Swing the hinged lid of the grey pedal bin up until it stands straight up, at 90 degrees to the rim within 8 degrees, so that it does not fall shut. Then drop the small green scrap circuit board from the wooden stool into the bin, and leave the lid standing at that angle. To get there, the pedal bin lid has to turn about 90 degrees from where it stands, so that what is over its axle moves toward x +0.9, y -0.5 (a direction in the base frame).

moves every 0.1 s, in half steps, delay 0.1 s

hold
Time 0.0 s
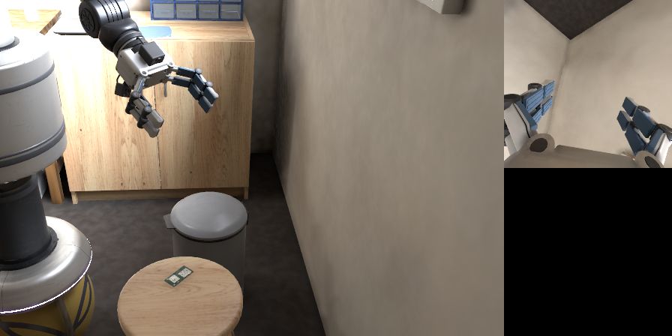C532 R474598447565554447566496575120e410485490

R500506500
R500516500e500516500
R500528500e498528500
R500530500e496530501
hold
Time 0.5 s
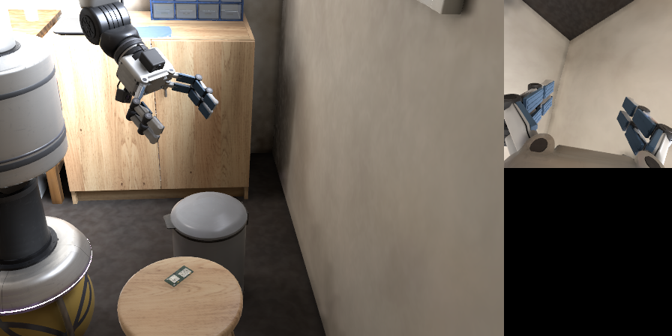C532 R474602447565555447566496575120e411488490

hold
hold
R500502500
hold
hold
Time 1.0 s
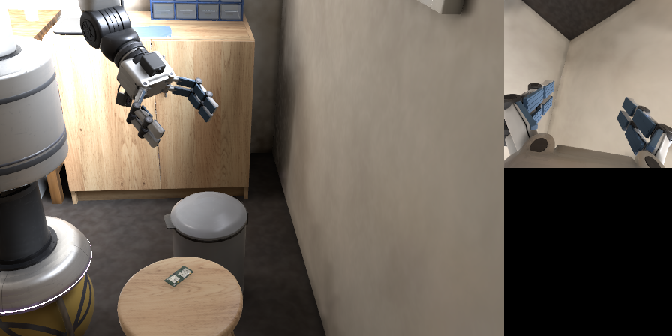C532 R475603447565554447566496575120e410490490

R494512515501502506500
R488526531502502514500
R483544552505504525500
R477558566508506531500
R473566577514508534500
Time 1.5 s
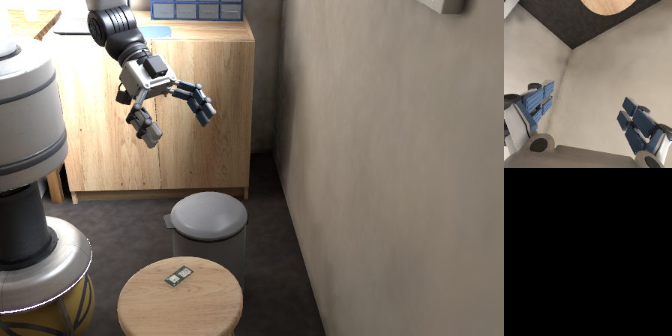C532 R471611455555564447568503573120e413491496

R471570583517510537500
R470572585522510533500
R472572585526512532500
R471570581531514526500
R476564575535516523500
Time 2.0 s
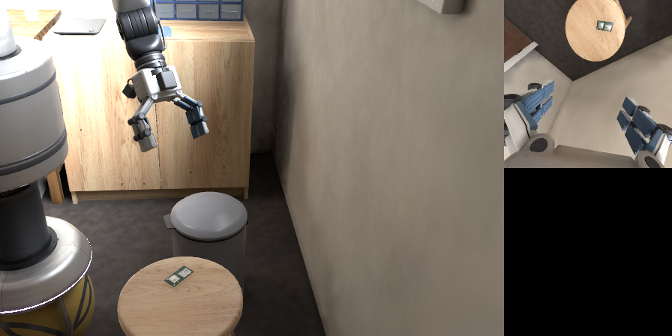C532 R464628476530585457573509568120e420495506

R474564573536516517500
R476562571537516513500
R476562571539518509500
R478562570539520507500
R478562570538520505500
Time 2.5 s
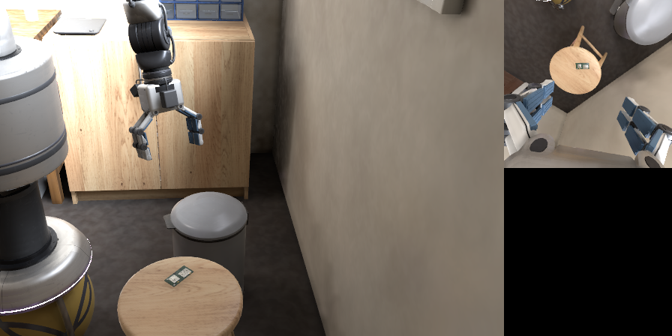C532 R459642492516596479581499559120e424501508

R476562569538520505500
R477562567538522505500
R477562566537524507500
R477562566535524509500
R477560566535524509500
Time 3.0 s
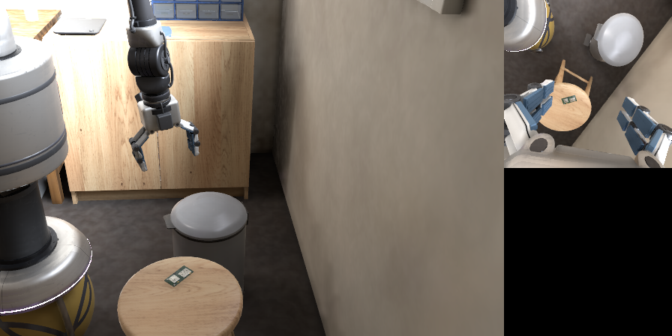C532 R454659511510599510591487538120e432514506

R477562566535524507500
R476566569534526505500
R478572576530526500500
R477580582527526494500
R477586584520522489500
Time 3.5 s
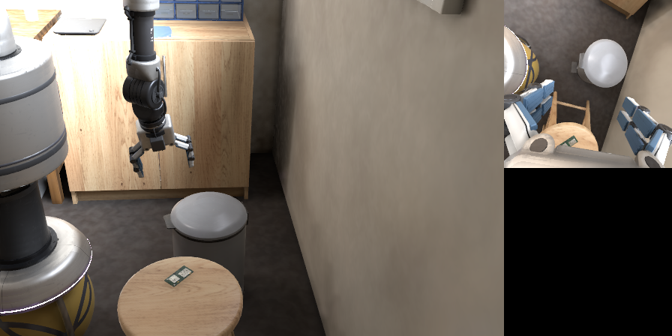C532 R448675529512593533597482514120e439533508

R477590582508516483500
R477590580497506477500
R478594576490498472500
R483590568484492470500
R484588560480488469500
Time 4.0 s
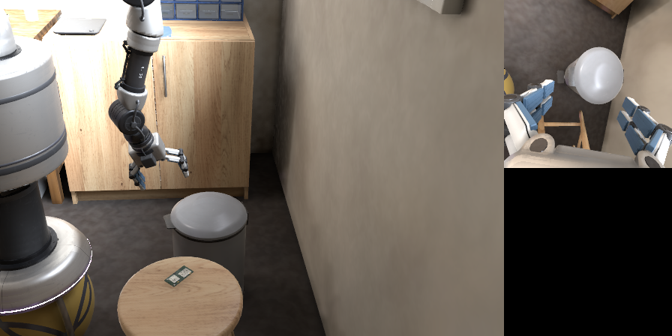C532 R444698548531590531593464511120e440559531

R489580549478486469500
R493572539480486469500
R496558528483490474500
R498546516489494480500
R501530508492496487500
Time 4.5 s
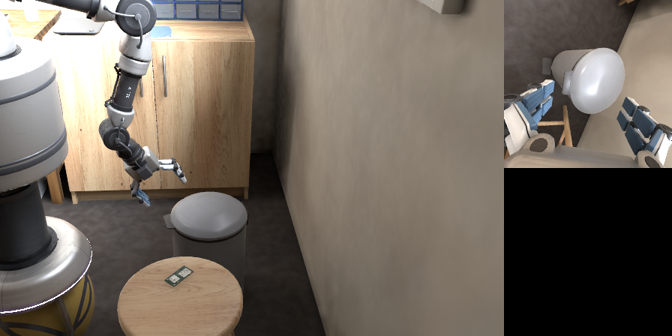C532 R443713557548585522581447525120e431577549

R501518504495498491500
R502508502
hold
hold
hold
R504514501
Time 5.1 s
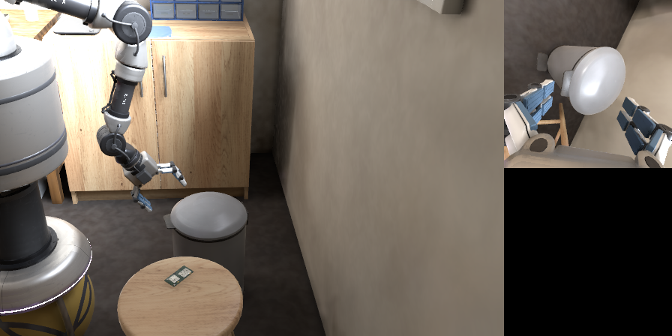C532 R443716557552583520578444528120e427583553

R510530501
R516550500
R520558503
R525564505
R529562508
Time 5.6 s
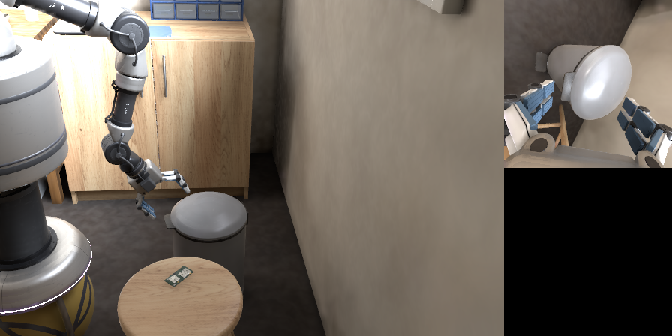C532 R447726558552583520578444528120e424593550

R533554509
R529542508
R527526508500502500500
R519514507
R511494506
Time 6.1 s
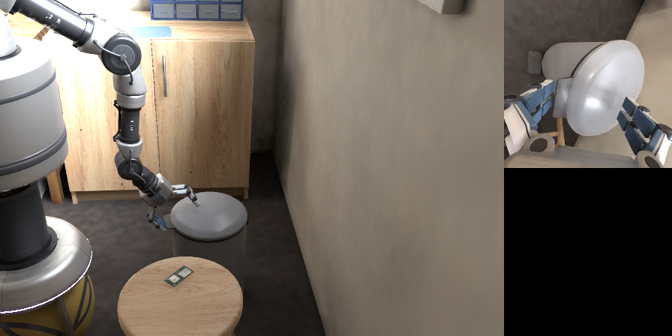C532 R453737559552583520578444527120e420602546

R504478503
R502458500
R504442501
R510424503
R517410506500500500488
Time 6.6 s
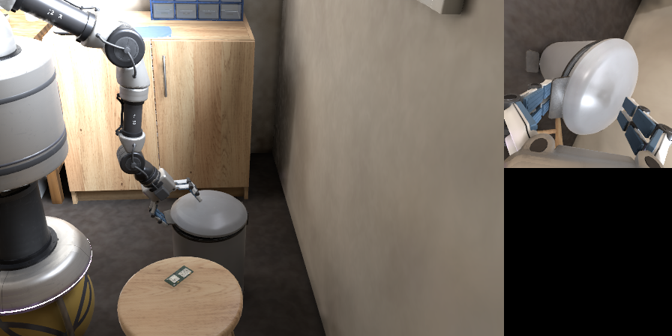C532 R455730560552583520578444527120e423595548

R527398510
R535394513500500500476
R550394517
R562396522500500498472
R573402526
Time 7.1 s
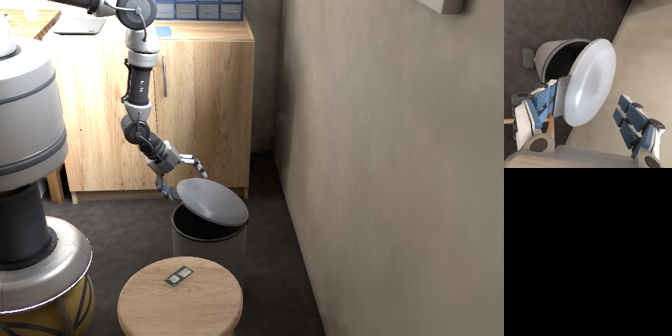C532 R462704562552583520579445527099e432566551

R577406527500500498476
R589414530
R587424530502500498482
R594434533
R598446535500500500487
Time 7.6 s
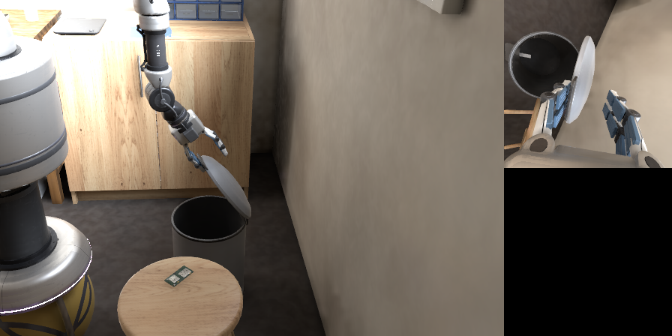C532 R481683569552583520578444527065e434548550

R596460535
R588472532
R575484526
R562492522
R544496516
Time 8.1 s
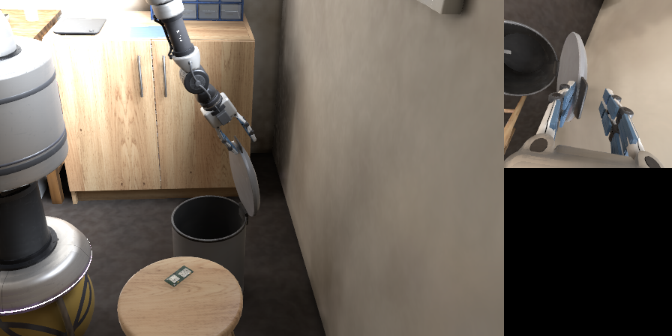C532 R501676576552583520579445528055e434549549

R531498510
hold
R506500501
R500500500
hold
hold
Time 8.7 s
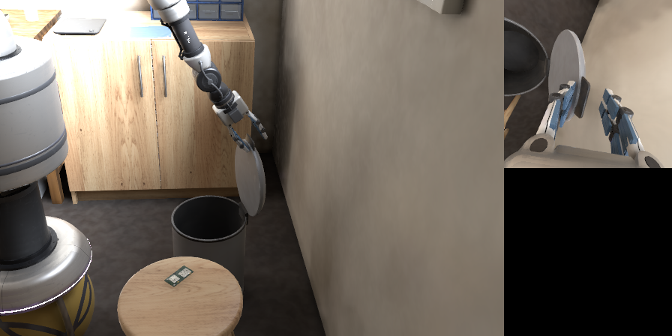C532 R507675578552583520578444528055e435552549

R489486490500502502500
R475472476497502506500
R462464450497506510500
R453470427498508512497
R448478406502512512500
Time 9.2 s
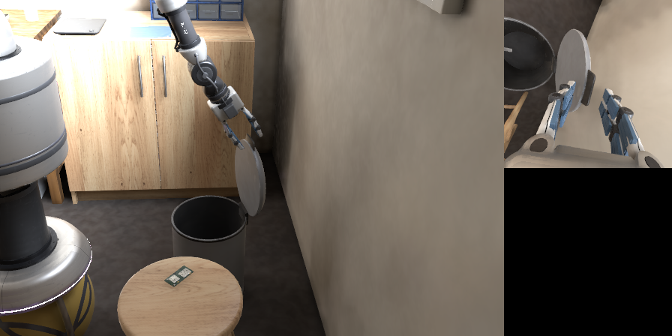C532 R501670570548586517582449525054e435541545

R448486394504514513497
R449494386508518515500
R451500384512520514500
R453504385516524514500
R453508385518526515500
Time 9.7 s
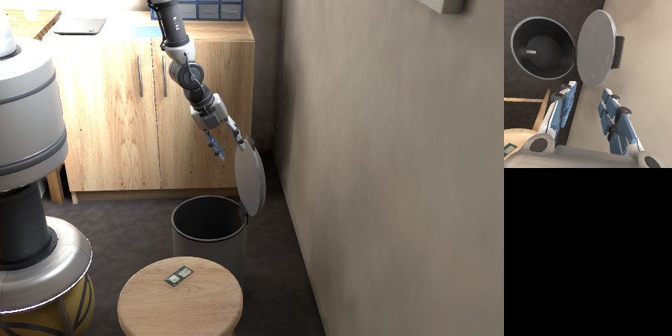C532 R488668543542589518590457508051e438532528

R457510385522526515497
R457514387524528515500
R458516389526530514500
R460518394526530514500
R464520394526530514500
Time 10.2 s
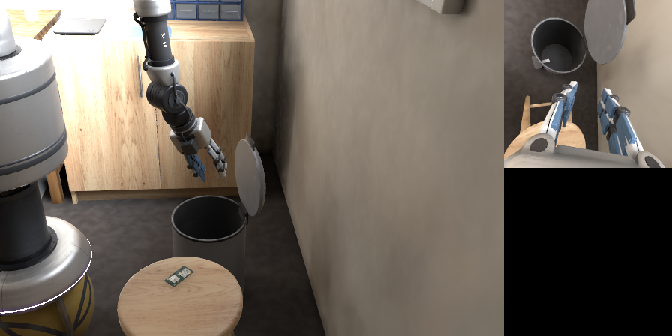C532 R478671516536589527592469478048e438533501

R464522394526530514500
R464524394527530512500
R462528392527528512500
R464534390525526511500
R466538391523524511500
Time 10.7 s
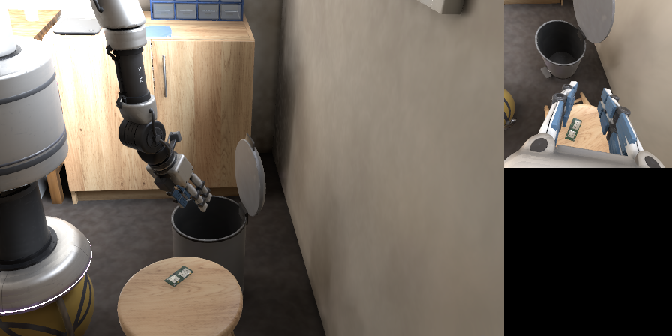C532 R470677492535586538587484453048e433540478

R468542397519522511500
R470546407515518510500
R477548430509512507500
R486546452505508505500
R495534475
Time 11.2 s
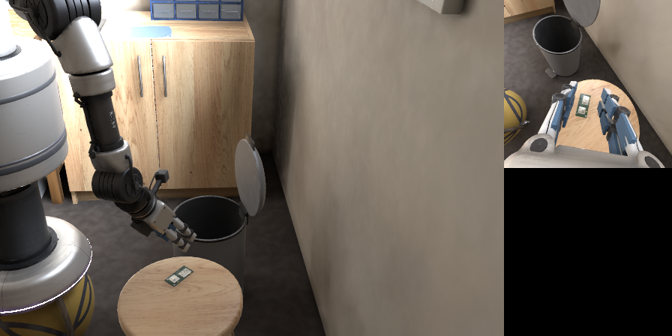C532 R463688470535583544579499439048e421557457

R499524490500500502500
hold
hold
hold
R509514511
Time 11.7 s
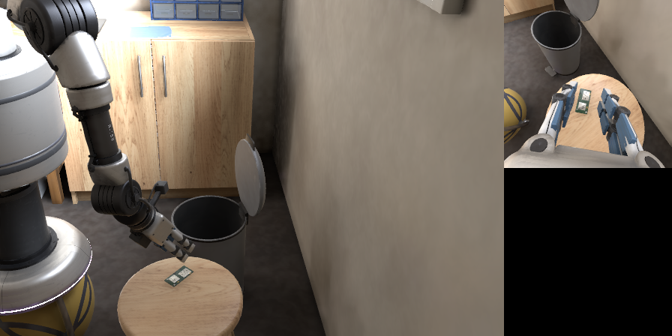C532 R463691468534583544579500439048e420560457

R515530522
R522552533
R524560533
R520566529
R514560518
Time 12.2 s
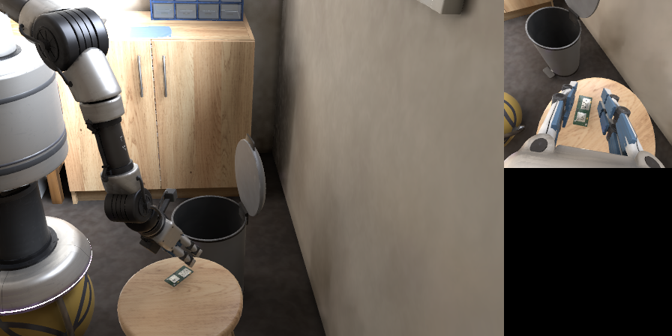C532 R467703475534583544580500440048e423572463

R507546509
R502532502
R500520500
R500514498
R500510500500500500497
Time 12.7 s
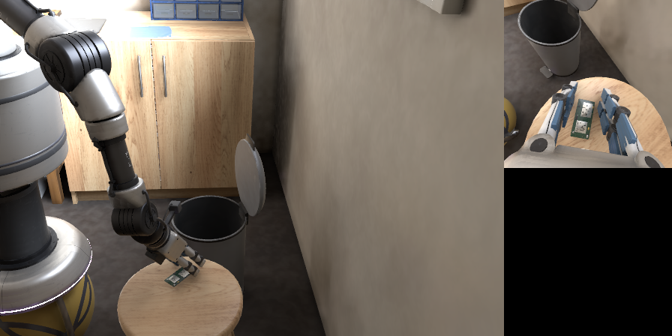C532 R468710476534583545580500439049e422580465

R500510500500500500508
hold
R500510500498500500510
R500510500498500500490
R498510500500500500496
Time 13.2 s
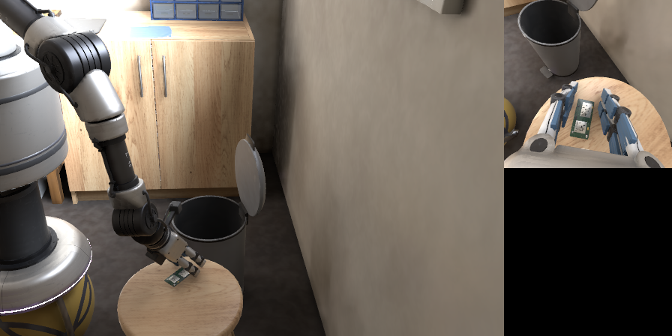C532 R468710476534583545580500440053e422581465

hold
hold
hold
R498510502498500502490
R498510502498500502490
R498510502498500502490
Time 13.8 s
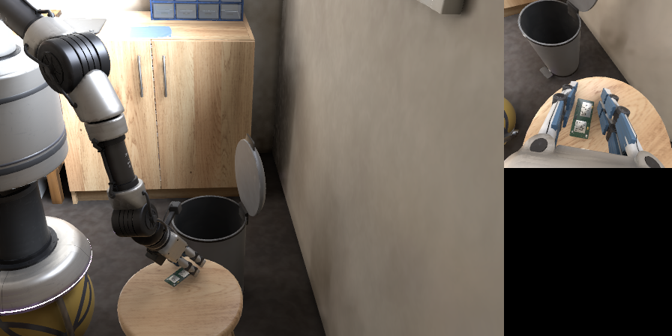C532 R468710476534583545580500440047e422581465

R498510502500502500490
R500510502500502500493
R500510502500500500500
hold
hold
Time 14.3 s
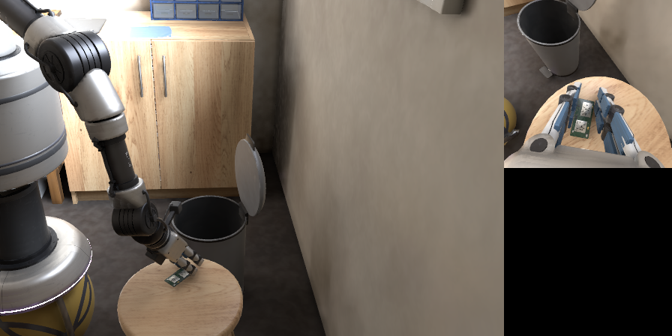C532 R468710476534583545579500439034e422580465

hold
R504506501500504500500
R512502500500506500500
R527500496500512500500
R540500491500516500500
R548500486500522500500
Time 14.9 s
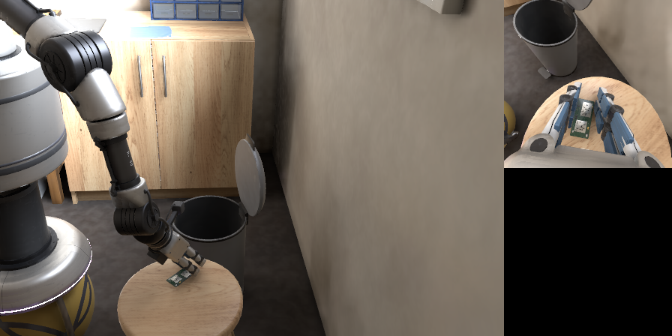C532 R471710476535583543577500436033e422581466

R556500485500526500500
R565500483500528498500
R567500481500530498500
R567500481500530500500
R567500481500530500500
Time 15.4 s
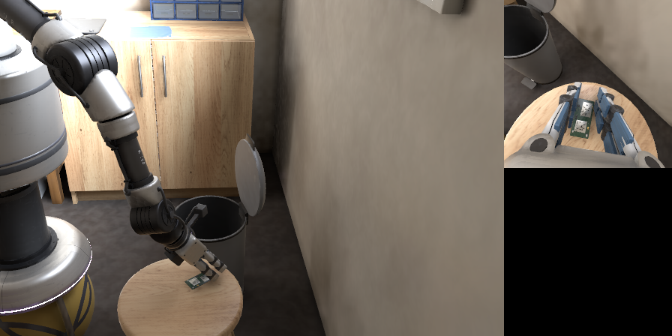C532 R486710471545583534559500420033e424585471

R565500481498530500500
R561502482498530500500
R554500485500526500500
R544500488500520498500
R532500490500514498500
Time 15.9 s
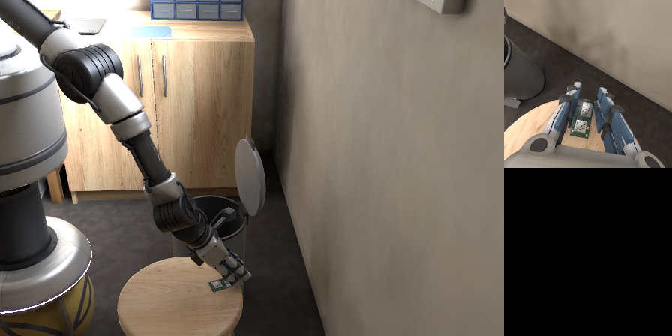C532 R501710467551583522539501408033e424592477

R521502493500510498508
R513500496
hold
hold
R500502498
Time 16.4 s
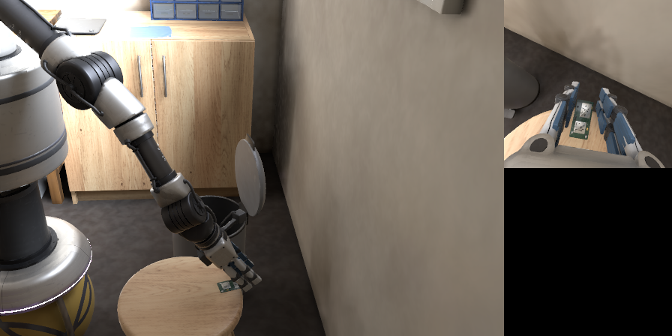C532 R505710466553583519534500406041e423594478

R500506498
R500510500
R500510500
hold
R500500500
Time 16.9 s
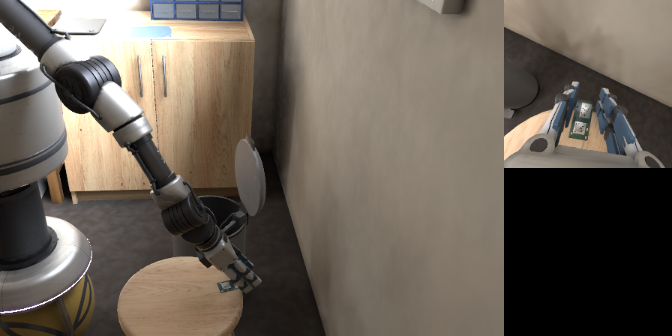C532 R505711466553583519534500406041e421598479

R500500500500500502487
R500500500
hold
hold
hold
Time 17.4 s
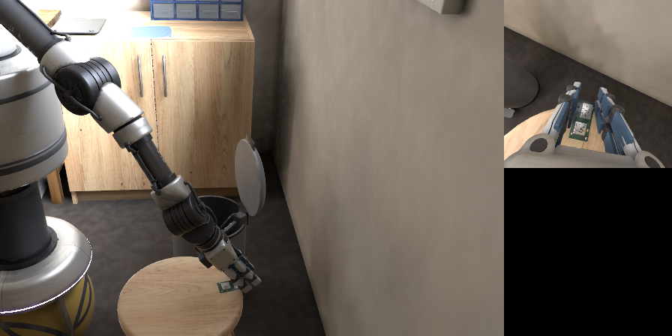C532 R505711466552583519534500406034e421598479

R500500500500500498492
R500498500
R498488500
R498474502
R492456503
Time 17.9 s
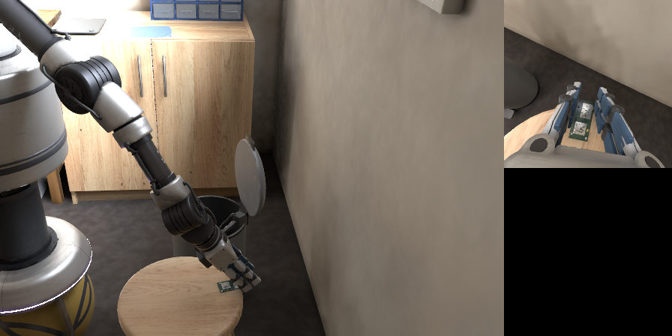C532 R504710466553582519534500406034e423593478

R483444506500500502500
R475448509
R474462511
R481482507
R494492503
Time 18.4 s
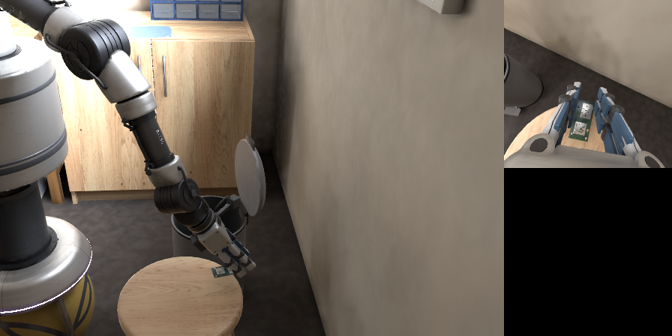C532 R500700467553583519533500406034e429576475

hold
hold
R496498518500500502500
R491496539501500504500
R487494563503500506500
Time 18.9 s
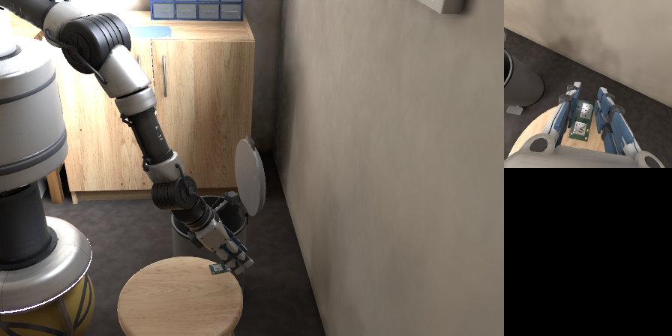C532 R499699470552583519534501406034e431572476

R484494576505500507500
R479496594507500509500
R475496608505498511500
R472498615503498510500
R470502617501498510500
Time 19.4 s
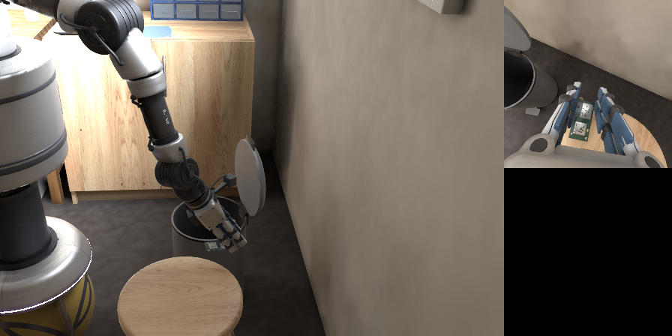C532 R495697491546586522534506406034e437565488

R470506617501498510500
R472508619499496510500
R472512617497494508500
R472516617495494505500
R473522613495494503500
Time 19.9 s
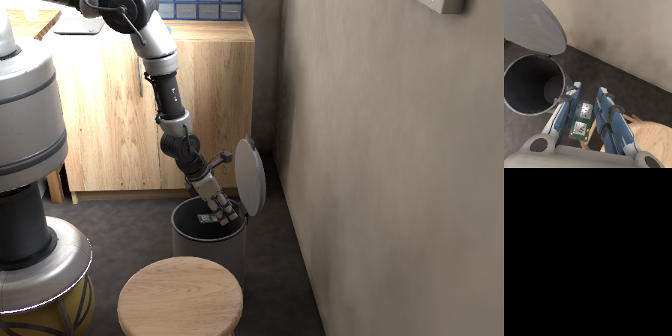C532 R488699517539589522535508407034e441562505

R473526613495494503500
R473532613496492501500
R475538612496492499500
R477548608496494497500
R480556600497496495500
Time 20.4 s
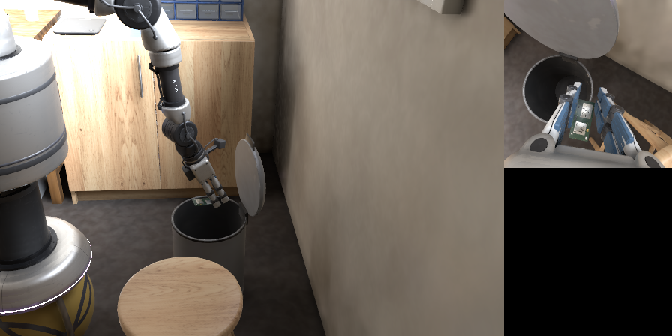C532 R482707547536591520540504409034e438570533

R486568591497496494500
R490574577499498492500
R496576556501500490500
R501570536504504488500
R504558519505504491500
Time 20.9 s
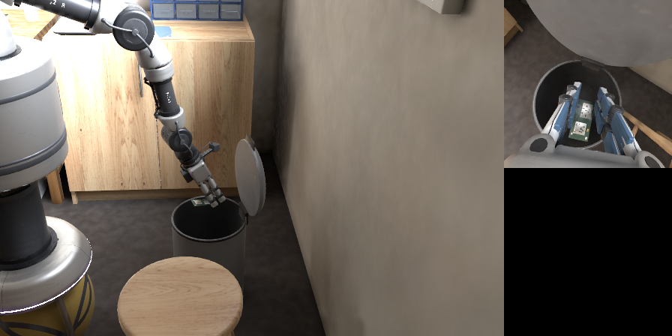C532 R479722566540589519542500409034e429587544

R505542509503504492500
R504522501
R502508498
hold
hold
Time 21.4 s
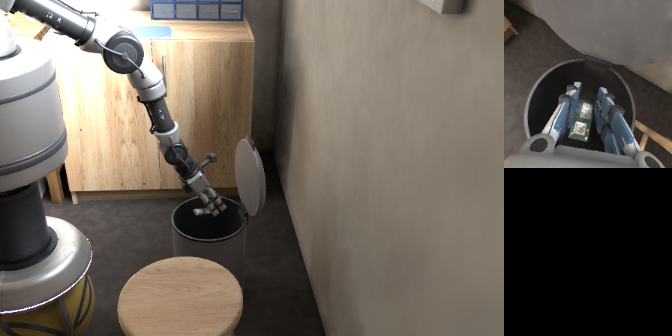C532 R480732568546587520540500408034e423599544

R502500500500502500511
hold
hold
hold
R500498500500498500504
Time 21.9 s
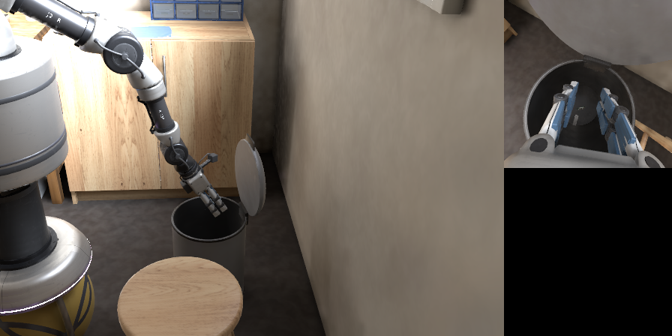C532 R480732569546587519539500408045e422600544

R498482500
R498464498500500498509
R496442497
R492430497500500500516
R485412494
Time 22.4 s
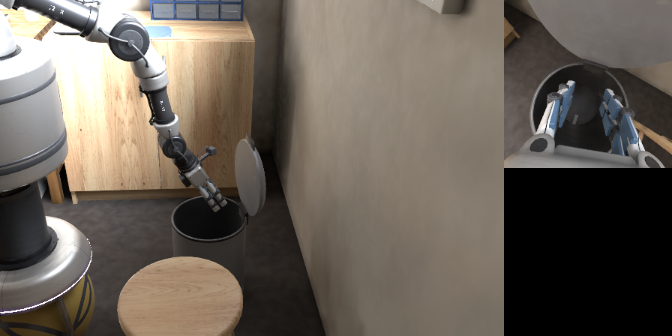C532 R479721568547586520539500408060e428587546

R477406491500500502519
R467402488
R462408485500500500512
R458420482500500500500
R462436485500500500507
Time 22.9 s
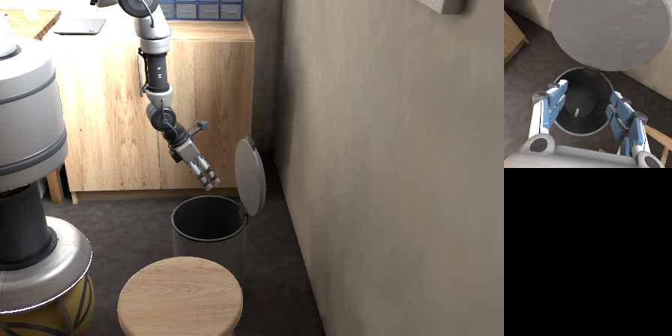C532 R472701565546586520540500408086e433566549

R469454488
R477468491
R487482494
hold
hold
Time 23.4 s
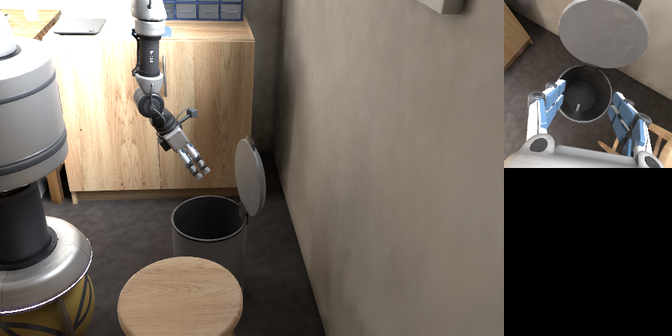C532 R466691563546586520540500408090e434554549

hold
hold
hold
hold
hold
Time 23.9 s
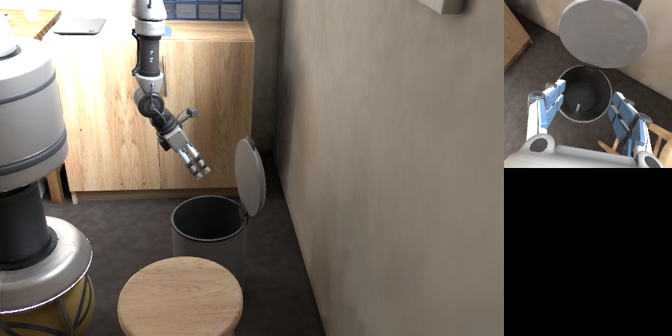C532 R466691563546586520540500408090e434554549

hold
hold
